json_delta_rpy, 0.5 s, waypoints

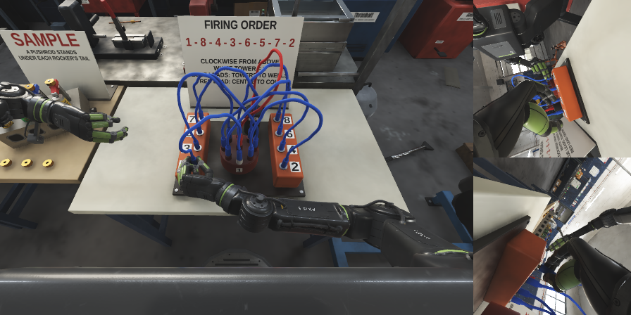R 366 125 975, 94 33 -12, -33 94 1, 7, tips 15 27 124, 23 50 125, 7 50 126, -10 42 56, -22 41 51. L 472 341 1001, 55 -67 -50, 77 64 0, 40, tips 15 -19 125, 24 -74 125, 6 -74 126, -10 -40 66, -22 -40 59. Base. Head 0 57. Camera 91 4 1429, 54 0 -84, 0 -100 0

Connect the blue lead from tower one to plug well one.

{"right": {"position": {"x": 5.0, "y": -9.8, "z": -26.2}, "rotation": {"roll": -0.7, "pitch": 0.6, "yaw": -0.4}, "grip": 0.00, "thumb": {"thumb_x": 6.8, "thumb_y": 48.1, "thumb_z": -26.0}, "index": {"index_x": -6.8, "index_y": -22.9, "index_z": -12.9}, "middle": {"middle_x": -4.3, "middle_y": -25.9, "middle_z": -18.9}, "ring": {"ring_x": -0.6, "ring_y": -1.2, "ring_z": 0.6}, "little": {"little_x": 0.7, "little_y": -0.8, "little_z": 0.8}}, "left": {"position": {"x": -0.4, "y": -0.4, "z": 0.4}, "rotation": {"roll": 0.0, "pitch": 0.1, "yaw": 0.0}, "grip": 0.43, "thumb": {"thumb_x": -0.1, "thumb_y": -0.2, "thumb_z": 0.0}, "index": {"index_x": 0.0, "index_y": -0.4, "index_z": 0.2}, "middle": {"middle_x": 0.0, "middle_y": -0.1, "middle_z": 0.0}, "ring": {"ring_x": 0.9, "ring_y": 0.1, "ring_z": 0.0}, "little": {"little_x": 0.2, "little_y": 0.0, "little_z": 0.0}}, "base": {"forward": -0.6, "left": 0.0, "turn_left": 0.0}}
